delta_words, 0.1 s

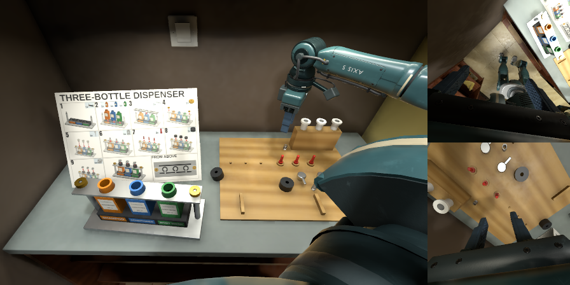R 227 362 499, 0 100 0, -53 0 -85, 44. L -381 2 17, 0 100 0, 82 0 58, 110. Base. Head -35 41. Camera 544, 0 66 75, 100 0 0

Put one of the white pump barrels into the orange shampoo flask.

R right 49 away 39 ccw 4 L right 0 B500500500 E501500
